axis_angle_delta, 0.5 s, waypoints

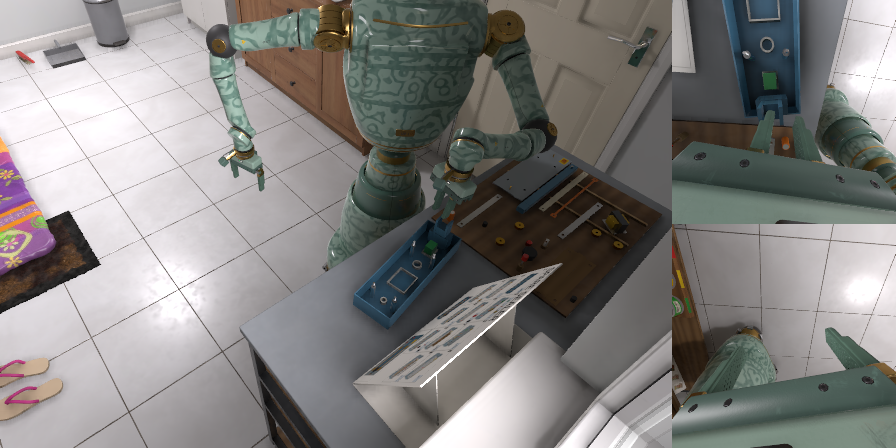R 103 -524 682, 0 0 -100, -56 -83 0, 110. L 472 66 930, 4 -11 -99, -84 -55 3, 27. Base. Camera 1336 -243 1798, -68 2 -73, 0 100 3

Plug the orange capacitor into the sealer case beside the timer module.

right position: 0.0 0.0 0.0
left position: -7.5 6.1 -4.5; rotation: -0.30 -0.21 -0.93 23.2
